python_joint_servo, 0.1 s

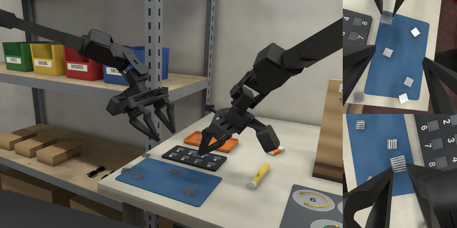R joints 38 31 88 33 44 116, 436 -74 71, 4 52 -85, 99 -13 -3, 19. L joints 41 35 73 36 58 104, 418 23 107, -12 -56 -82, -98 19 2, 66. Camera -176 -216 341, 90 33 -28, 35 -94 2
right.servo_j([0.669, 0.534, 1.531, 0.577, 0.772, 2.018])
right.gripper.move(0.019)
left.servo_j([0.715, 0.617, 1.282, 0.636, 1.014, 1.821])
left.gripper.move(0.066)

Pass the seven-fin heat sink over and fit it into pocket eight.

right.servo_j([0.597, 0.563, 1.466, 0.557, 0.851, 1.999])
right.gripper.move(0.016)
left.servo_j([0.690, 0.530, 1.400, 0.655, 0.999, 1.778])
